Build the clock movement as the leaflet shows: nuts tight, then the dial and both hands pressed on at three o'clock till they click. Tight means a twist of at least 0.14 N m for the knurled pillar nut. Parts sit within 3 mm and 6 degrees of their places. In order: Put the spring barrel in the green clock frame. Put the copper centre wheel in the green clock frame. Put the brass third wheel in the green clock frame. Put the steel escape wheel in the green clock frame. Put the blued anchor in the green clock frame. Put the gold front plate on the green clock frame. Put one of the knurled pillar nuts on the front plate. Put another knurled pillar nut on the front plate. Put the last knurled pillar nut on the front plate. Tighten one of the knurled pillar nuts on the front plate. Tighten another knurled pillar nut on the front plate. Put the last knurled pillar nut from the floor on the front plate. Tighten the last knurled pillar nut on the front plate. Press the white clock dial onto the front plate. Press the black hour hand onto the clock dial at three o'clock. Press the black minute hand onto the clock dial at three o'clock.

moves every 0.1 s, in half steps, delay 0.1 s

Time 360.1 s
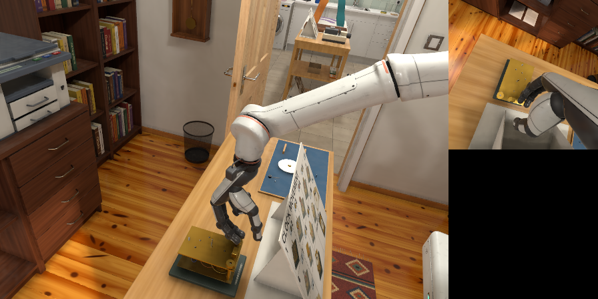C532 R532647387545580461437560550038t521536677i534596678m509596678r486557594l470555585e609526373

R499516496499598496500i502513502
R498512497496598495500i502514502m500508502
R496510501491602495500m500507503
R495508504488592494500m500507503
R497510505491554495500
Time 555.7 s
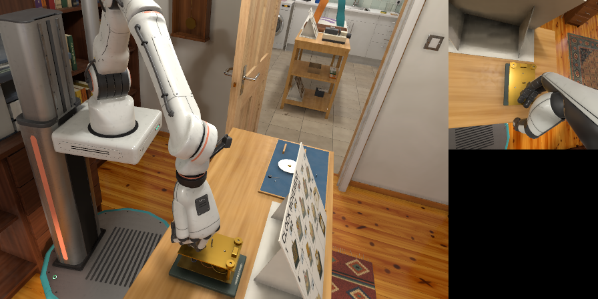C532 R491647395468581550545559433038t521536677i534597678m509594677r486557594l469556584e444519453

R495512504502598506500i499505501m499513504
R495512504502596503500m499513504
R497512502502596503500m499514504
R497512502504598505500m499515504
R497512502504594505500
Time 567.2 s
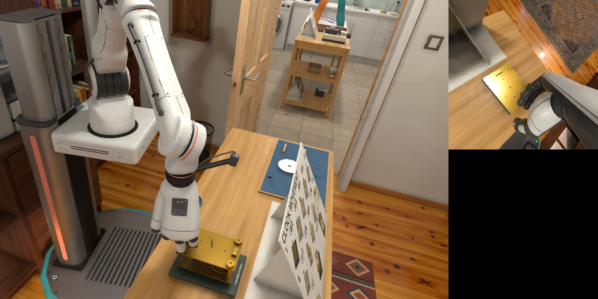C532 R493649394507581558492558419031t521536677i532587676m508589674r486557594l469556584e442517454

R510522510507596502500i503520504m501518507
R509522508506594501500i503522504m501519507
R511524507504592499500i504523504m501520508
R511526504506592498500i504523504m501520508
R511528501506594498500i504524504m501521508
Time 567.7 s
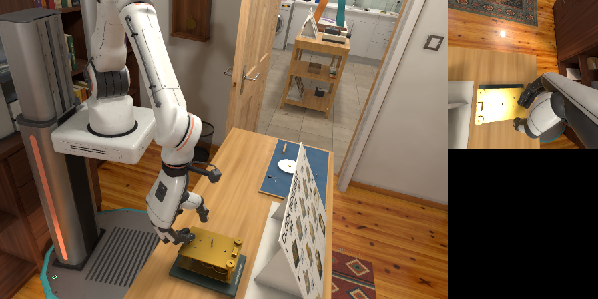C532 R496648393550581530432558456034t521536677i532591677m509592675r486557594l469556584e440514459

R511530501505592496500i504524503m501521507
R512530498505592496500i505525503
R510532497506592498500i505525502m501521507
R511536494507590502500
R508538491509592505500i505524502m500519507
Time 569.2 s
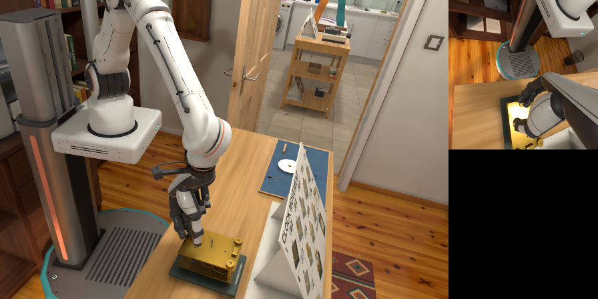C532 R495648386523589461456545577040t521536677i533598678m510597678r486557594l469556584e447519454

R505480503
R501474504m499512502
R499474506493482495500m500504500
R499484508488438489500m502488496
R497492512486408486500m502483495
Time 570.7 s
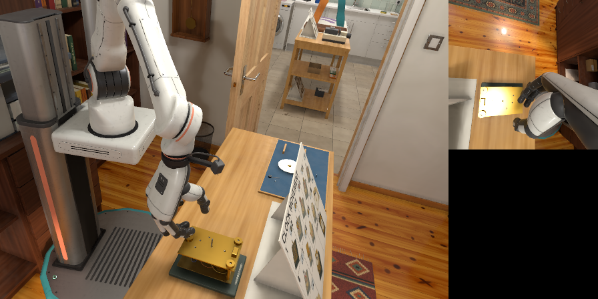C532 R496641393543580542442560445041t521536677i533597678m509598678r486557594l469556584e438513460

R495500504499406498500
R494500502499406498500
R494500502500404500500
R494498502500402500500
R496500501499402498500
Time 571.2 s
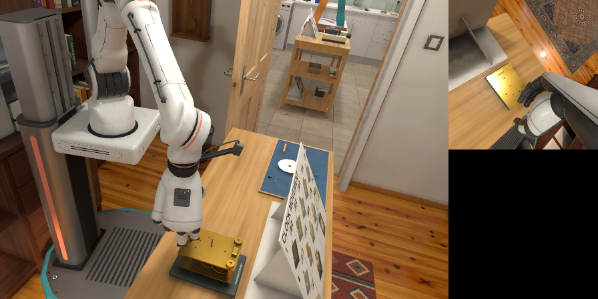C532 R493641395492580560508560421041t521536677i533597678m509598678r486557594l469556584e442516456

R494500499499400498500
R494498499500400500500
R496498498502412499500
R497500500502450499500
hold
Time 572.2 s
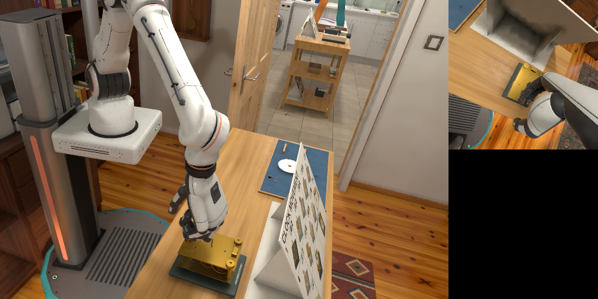C532 R489641392445580526571560465041t521536677i533597678m509598678r486557594l469556584e445518454

R499540506500506497500
R494538505500512500500
R494528505500518500500
R492522509500526500500
R492518512501556502500i501507502m501507503
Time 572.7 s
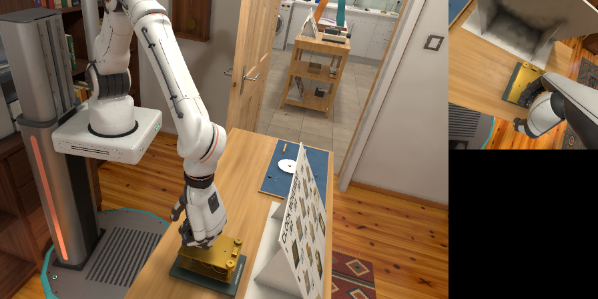C532 R490648393449581531569559458035t521536677i533591676m508592675r486557594l469556584e447520452

R493518513504588502500i502510503m501509504
R497516515505600503500i502512503m501510505
R498516517505602503500i503514504m500512506
R501518517505600503500i503515503m500512506
R504518517505592503500i503516503m500513506
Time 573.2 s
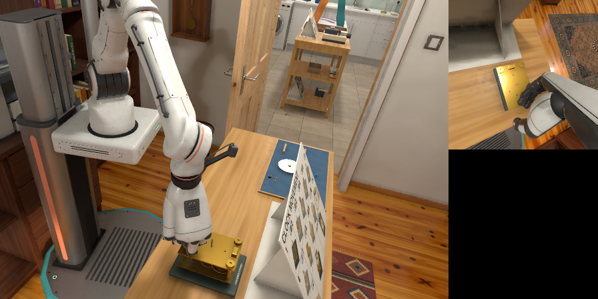C532 R492648394486581557521559422034t521536677i533590676m509592675r486557594l469556584e443518453

R502520516505558503500i503517503m500514506
R501520517505520503500i503517503m500514506
Ri503518503m500515506
Ri503518503m500515506
R500524516507500499500i503519503m500516506
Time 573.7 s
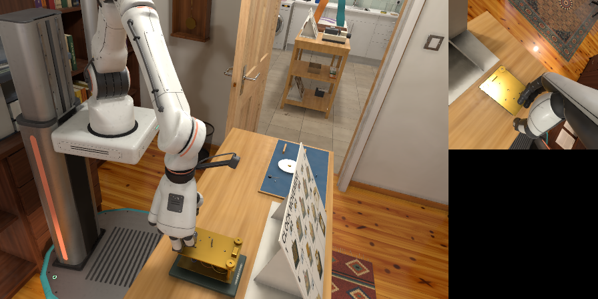C532 R494648395512582557484558420036t521536677i533593677m509594677r486557594l469556584e442516455

Ri503519503
Ri503520503m500516506
R501526514507504499500i503521502m500517506
R503528513507536499500
R506530513507574499500i504522502m501518506
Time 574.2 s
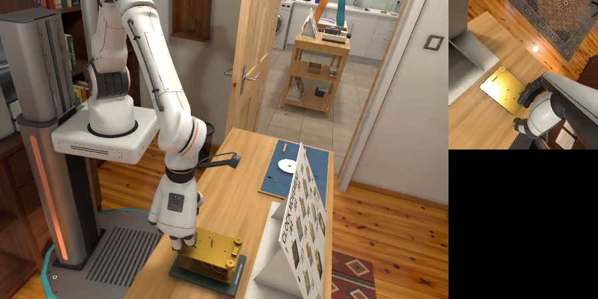C532 R495648395512582557483558420037t521536677i533594678m509595677r486557594l469556584e442516455

R507530512509592498500
R510530513509594498500i504522503m501519506
R512530511509594498500
R513532510507594497500
R513530513507568497500i499496499m501519506
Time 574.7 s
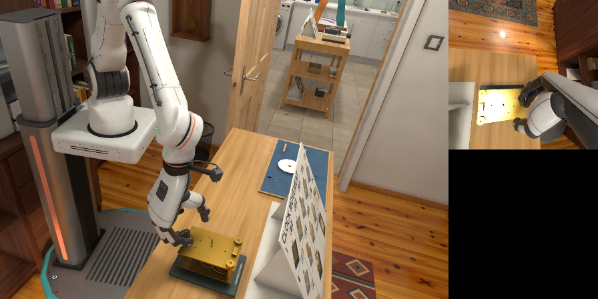C532 R497647392550581529431558457046t521536677i536610680m509595677r486557594l469556584e440514459

R512530516509532495500i498493499m501519506
Ri498490499m500520506
Ri498491499
R512530516505500493500i499493499
R512520516m499521507
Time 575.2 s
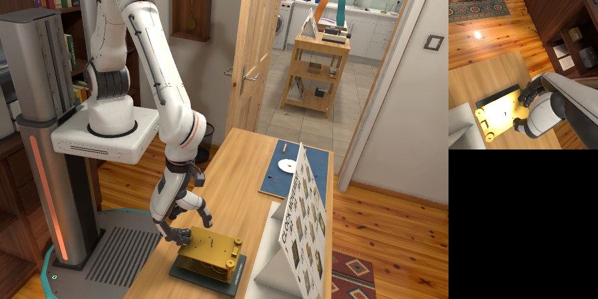C532 R497647390556582514421558481041t521536677i534601679m510595677r486557594l469556584e440514460

R514506517
R512494516m499520507
R508486514m498516505
R503478510m498511502
R501472507m498505500
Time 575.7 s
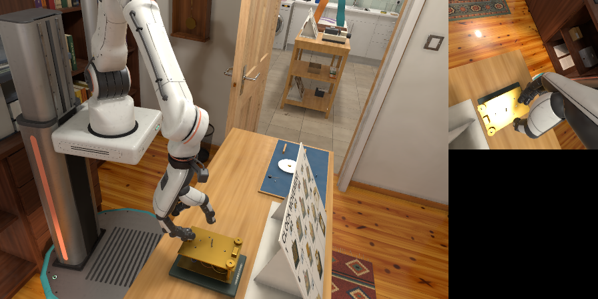C532 R499644392557581515422559481046t521536677i534597678m509609683r486557594l469556584e439513462

R502474506500498500500m500492497
R506486511502492509500m501485495
R514494517502486516500m501485496
R522496524503482523500m501491497
R525496531504478530500m500496499
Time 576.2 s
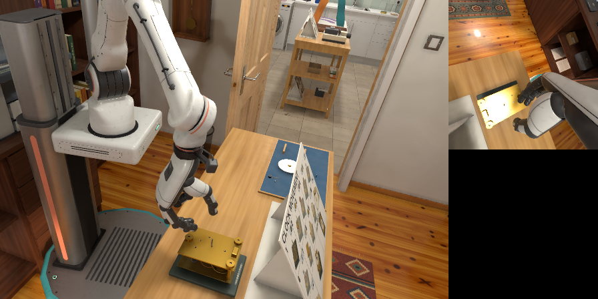C532 R500640394552584519419555478042t521536677i534597678m509601679r486557594l469556584e440512463

R527498534501474533500
R529498536499472534500
R529500536498472532500
R529500536498472532500
R527502537497472531500
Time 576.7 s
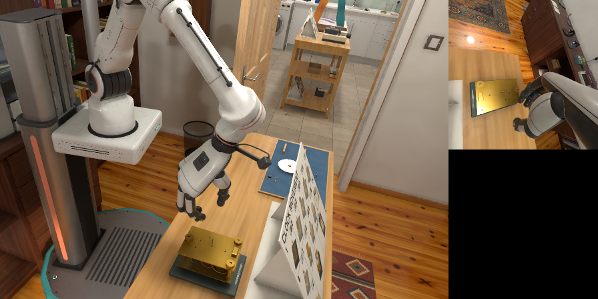C532 R506639403518594528414529458040t521536677i534597678m509597678r486557594l469556584e453517463

R524504537495472529500
R523506535494472528500
R519508531495476522500
R513510523497484515500
R506506513497490510500
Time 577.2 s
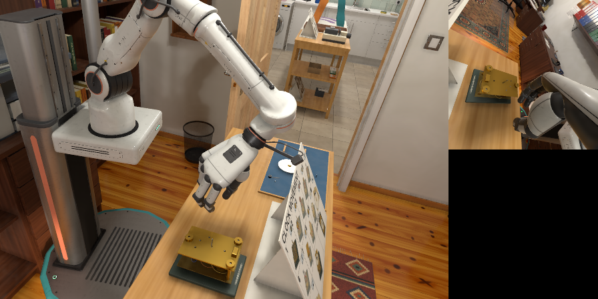C532 R511640412485596524423504436040t521536677i534597678m509597678r486557594l469556584e465524466

hold
hold
hold
hold
hold
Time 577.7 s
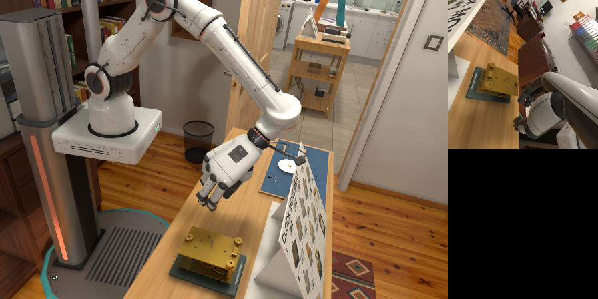C532 R512641414480596522426500433040t521536677i534597678m509597678r486557594l469556584e468525467

R497500500
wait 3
Rt500498500i500503501m500498499
Rt500486502i498517503m499484489
Rt500468503i496534503m498472467
Rt501462501i492542499m499467441
Rt501463496i493532496m501482449
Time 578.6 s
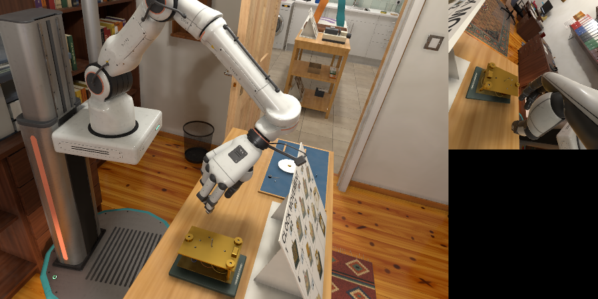C532 R512641413480596522426500433055t521522679i532615682m507580665r486557594l469556584e468525467

Ri492518495m501493468
Rt500488497m501498488
Rm501500492
Rm500501494
Rt500502500i500499500
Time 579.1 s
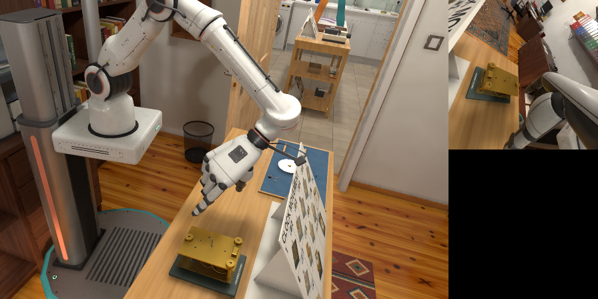C532 R512641413480596522426500433099t522484675i522648676m509560609r486557594l469556584e468525467

R504500512500496497500t500507502i500494502
R516502526502492493500t500512501i500489501
R532504546505486491500t500516501i500489500
R544506562507480487500i500490500
R553508576508476484500t499510500i499490500
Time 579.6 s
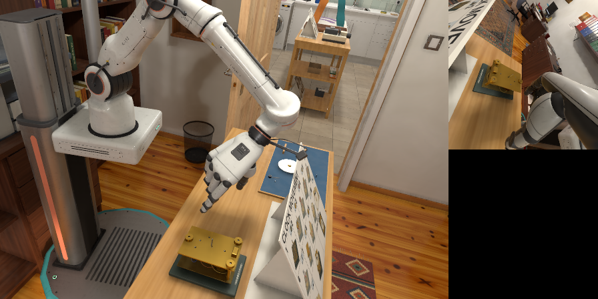C532 R516642419483596523430505428080t522497677i522636678m508562606r486557594l469556584e467524469

R558508582509474483500t499511500i499488500
R559510583509474485500t500512500i500490500
R559510581509472485500t500511500i500490500
R561510582507472487500t500509500i500489496
R559510581506472488500t500509495i500489492
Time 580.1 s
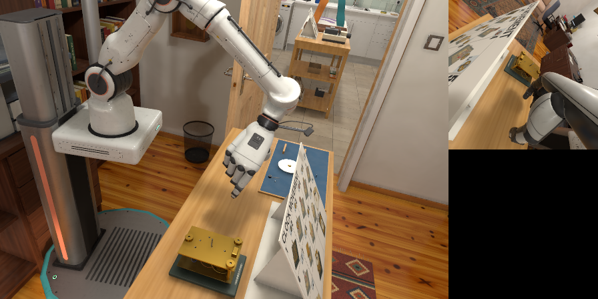C532 R533646441489596526452518414055t521514677i521620678m508562606r486557594l469556584e468522479

R561510582504470489500t500509489i501489484
R559512581503470490500t501509484i502489482
R561512582500470490500t500505489i502489487
R561514582497470490500t501504490i502490494
R562514584495468491500t502508493i501492499
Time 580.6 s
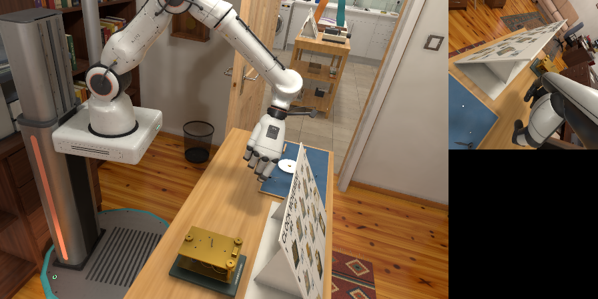C532 R550649463489596525480522405031t522529662i523600658m508562606r486557594l469556584e472524488

R561516582493468491500t502512494
R560516585491468489500
R559518586488468489500t499498501i500497499l501500500
R559520583486468488500t501505497i502489496m500500497r500501497l501500498
R558522582484468487500t501502500i500499500m500501500r500500501l501500500
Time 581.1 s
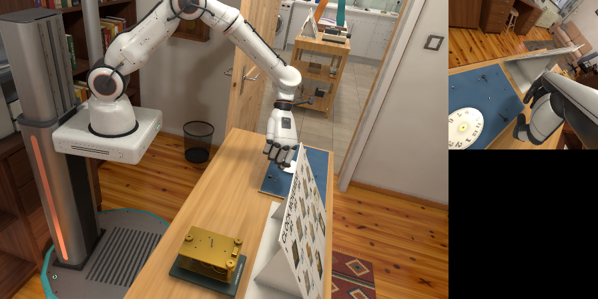C532 R567654486490599513512514402016t524540655i524592657m508561605r486557594l469556584e479530500

R556526580486470486500t501508497i501494498m500501499r500500499l500500499
R552532578488472484500t500500501i499505502m500501502r500500502l500500502
R540534560489478486500l500500501
R524532537493486491500t500498501
R514522517498492494500m500500501
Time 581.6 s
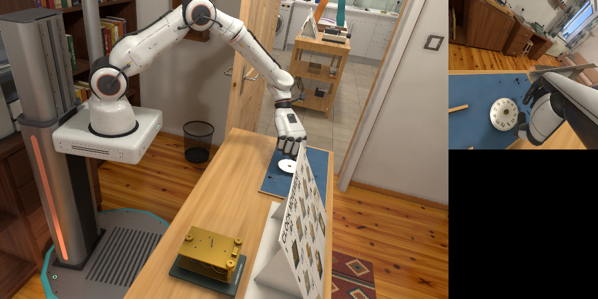C532 R583662506499600498538498408012t524542654i525590656m509562605r486557594l470556584e485539513

R505508503
hold
R498498497
hold
hold
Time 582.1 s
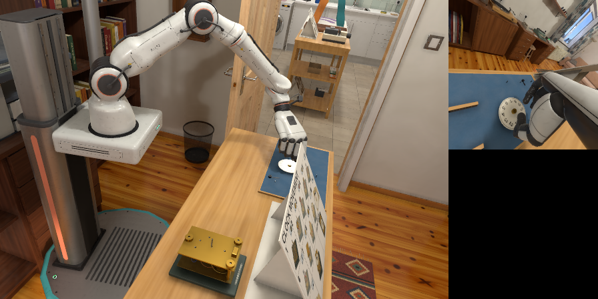C532 R585666508501600497541496409014t524542654i525591657m509562606r486557594l470556585e486542515

hold
hold
hold
R499496496
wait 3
R500504497499500498500
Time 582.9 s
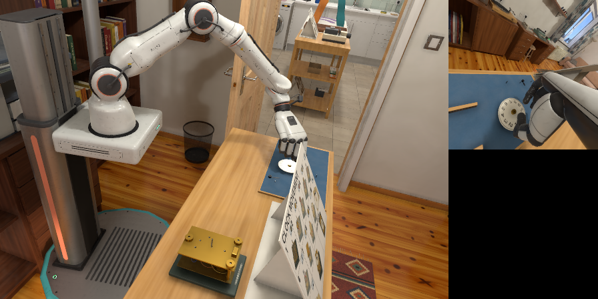C532 R585665508501600497541496409014t524542654i525591657m509562606r486557594l470556585e486541514

R505512496
R507516497
R506516495
R503522498
R500528497
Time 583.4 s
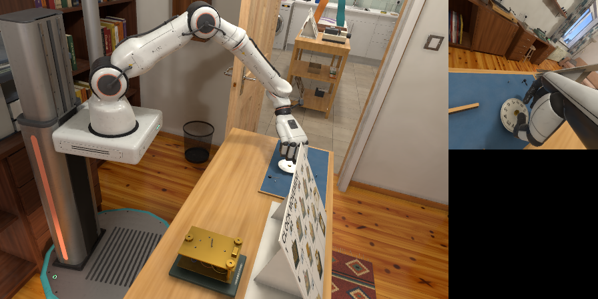C532 R587669507502600496541496409014t524542654i525591657m509562606r486557594l470556585e488544515

R498530497
R496522498
R497510500
hold
hold
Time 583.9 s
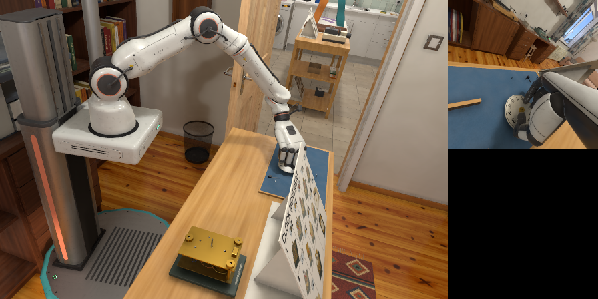C532 R587676507502600496541496409014t524542654i525591657m509562606r486557594l470556585e490548515

hold
Rt500506500i500495500
hold
Ri501495500
Ri501494500
Rt500501500
Rt500502500i500494500
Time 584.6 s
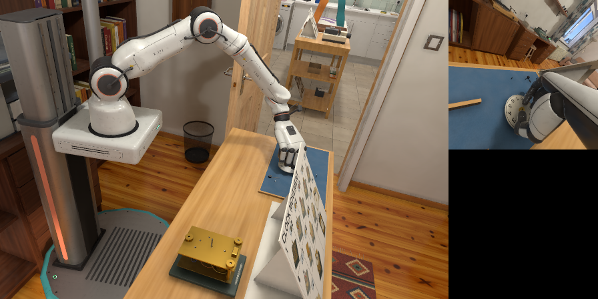C532 R587676507502600496541496409005t524547654i526586657m509562605r486557594l470556585e490548515

Rt500503500i500494499
Rt500504500i501494499
Rt500499500i500498500
Rt500502498i500497498m500500499r500500499l500500499
Rt501505497i501495496m500500496r500500496l501500496
Rt501508496i501492495m500500495
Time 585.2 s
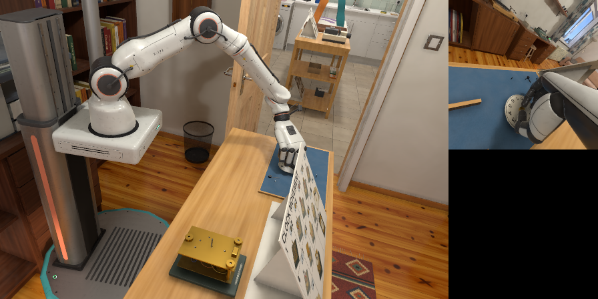C532 R587675507502600496541496409001t524549655i526580657m509562605r486557594l470556585e490548515

Rt501505498i501495498m500500495r500500496l501501496
Rt500503499i500497499m500500495r500500496l501501496
Rt500504499m500500496r500500496
Rt500503499m500500496r500501497l500501497
Ri500497499m500500499r499502498l500500499
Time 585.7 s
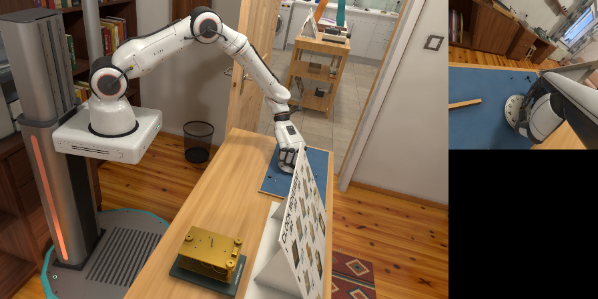C532 R587675507502600496541496409000t524550654i526579656m509562597r486557587l470557578e490548515

R499494498
R499484498
R499476498
R499474498t501505499i501496499
R496480498t501505498
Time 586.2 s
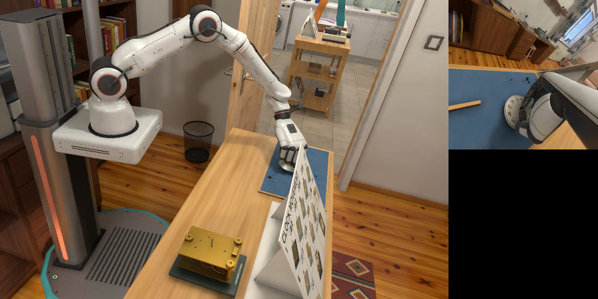C532 R587673507502600496541496409000t524550654i526579656m509562596r486559585l470557577e489547515

Rt501506498i501495498m500501499r500501499l500501499
Rt501507497i501493497m500501498r500501498
R499498498m500501497r500501497l500501498
Rt501508497i501492496m500500497r500501497
R499498498t501509496m500500497r500501497l501501498
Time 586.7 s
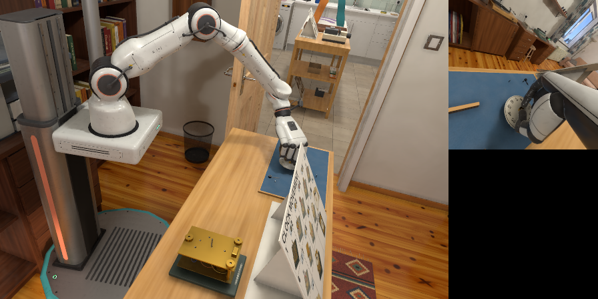C532 R587671507502600496541496409000t524550655i526578657m509563594r486559584l469558576e489545515

hold
Rt502510496i502491495m500501497r500501498l500501498
hold
R489494493
R474490480499502498500
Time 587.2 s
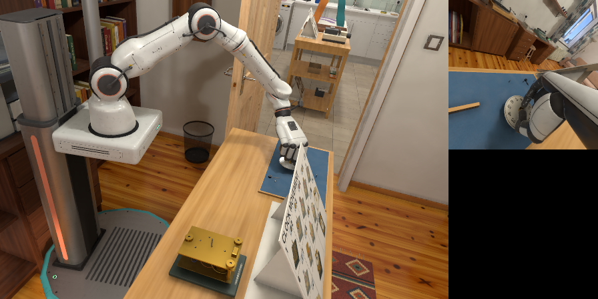C532 R587671507502600496541496409000t524550655i526578657m509564590r486561580l469559573e489545515

R457486462500506497500
R438480447502506499500
R423476436500506500500
R419474431500508500500
R419476427500508500500
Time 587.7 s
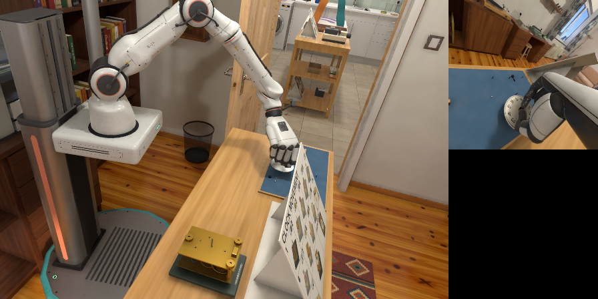C532 R574667496503600496538495407000t524550655i526578657m509564589r486561580l469559573e481534510

R421476430500508500500
R423476429498510501500
R423476426498510501500
R425474422498508501500
R428474419498508501500
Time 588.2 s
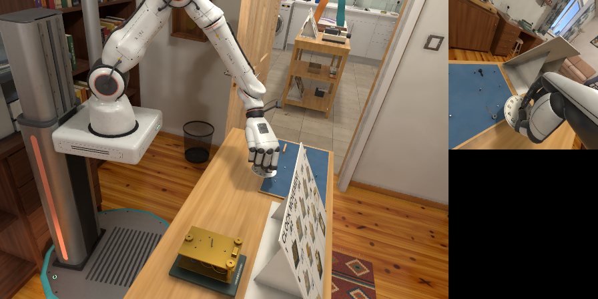C532 R552661477504600496530495405000t524550655i526578657m509564589r486561580l469559573e468520500

R432476418497510500500
R433476416497510500500
R436474413498508501500
R439474411500508500500
R445474408499510498500
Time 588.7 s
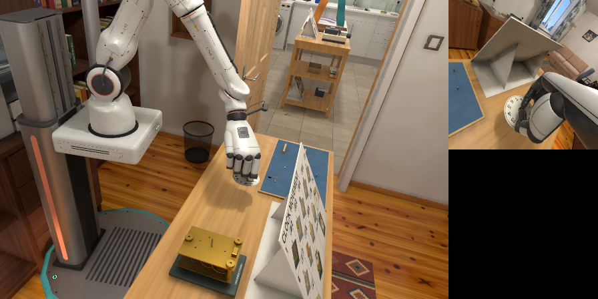C532 R533654454504600496523495403000t524551655i526578657m509564589r486561580l469559573e453512492

R449474407497510500500
R452476405497510500500
R457476401497510500500
R461476400497510500500
R466476399496510498500
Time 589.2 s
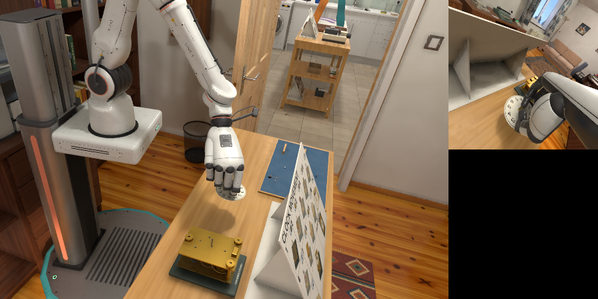C532 R519648429505600496515495401000t525551655i526578657m509564589r486561580l469559573e442508485

R470476398494510499500
R473476396496510501500
R476480396497510500500
R478482395496510498500
R481488405496510498500
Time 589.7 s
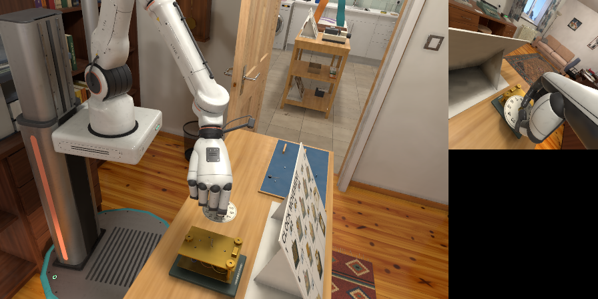C532 R510642401506600495506495400000t525551655i526578657m509564589r486561580l469559573e439508478

R486496424
R491508451497504500500
R498518478
R500518497
hold
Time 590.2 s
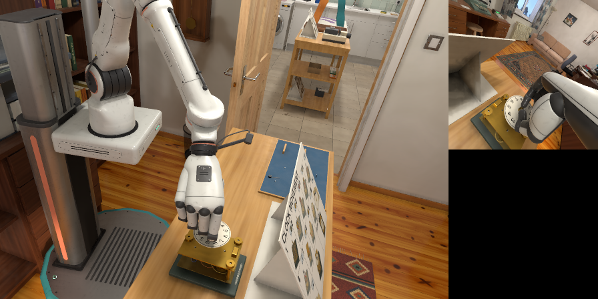C532 R507644383506600495501495400000t525551655i526578657m509564589r486561580l469559573e442511470

hold
R501500502
hold
hold
hold
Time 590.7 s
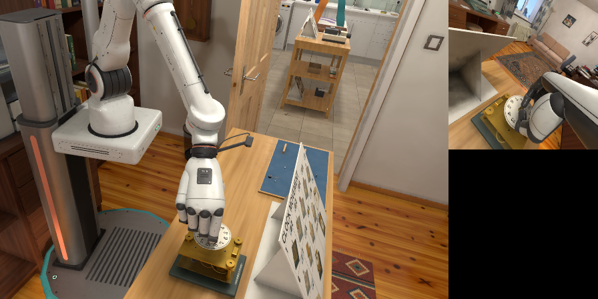C532 R507645384506600494501494400000t525551655i526578657m509564589r486561580l469559573e443511470

hold
hold
R498498501
R498498504
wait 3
R499502506
R502506509
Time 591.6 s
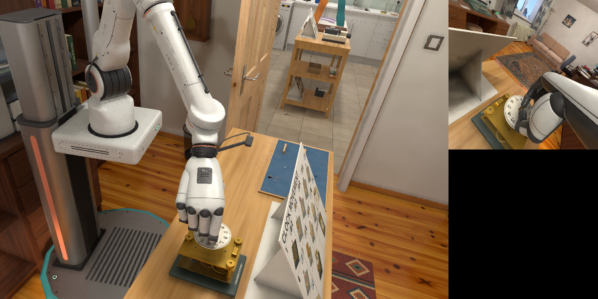C532 R507645384506600494501494400000t525551655i526578657m509564589r486561580l469559573e443511470

R501510507503500500500
R500512503
R498510501500500500500
R498508501
R498508501
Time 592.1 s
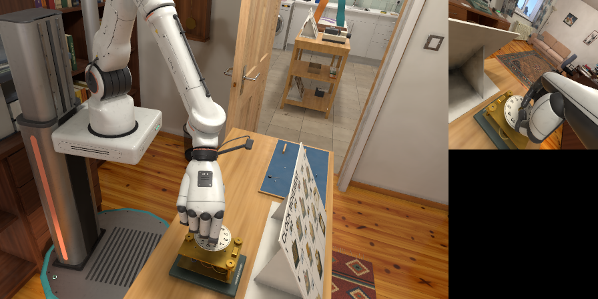C532 R507648385506600495501495400000t525551655i526578657m509564589r486561580l469559573e445512469

R498508501
R498506501
hold
hold
hold
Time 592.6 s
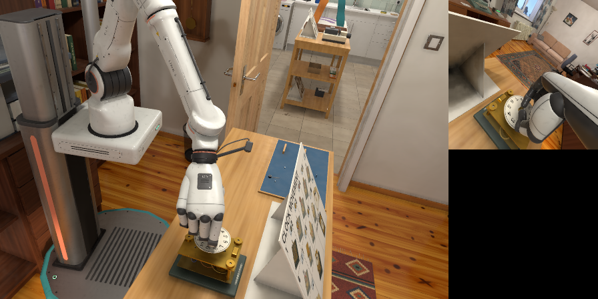C532 R507650385506600495501494400000t525551655i526578657m509564589r486561580l469559573e446513468

hold
R498510501t503514493i502488493
R498520501502500499500t503516492i502486492
R499526498t503517492i503485492r499501499
R499522498502500499500
R498514501t502513494i502489494m500500499l501500499
R500502500t502511495i500490495
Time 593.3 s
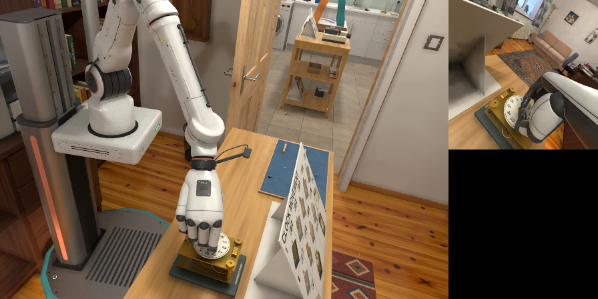C532 R507655385506600496500496400000t525551655i528579658m509564589r485561580l469559573e448514465

Rt502512494i500489494
Ri502489494
Rt502513493
hold
Rt502511494i502490494
Rt502509496i502493496r500500499
hold
Ri501493496
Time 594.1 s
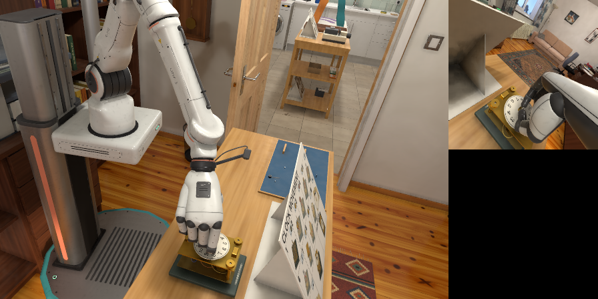C532 R507655385507600496500496400000t525551655i526578658m509564588r485561579l469559572e448515465

Rt502510495i501491495
Rt501511495
R500498500500498500500
R500498500500494500500
R500500500500490500500t502512494i502490495
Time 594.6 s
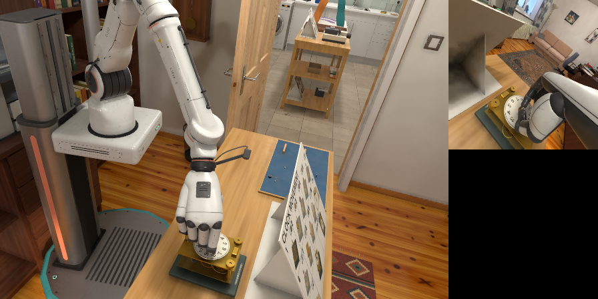C532 R507655385507600496501496400000t525551655i526578658m509564588r486561579l469559572e448515465

R500504500t502511494i502491495
R500508500t502512494i502490495
R500510500t502513494i502489494
R500514500t502515493i502487493
R500518500t502517492i503486492
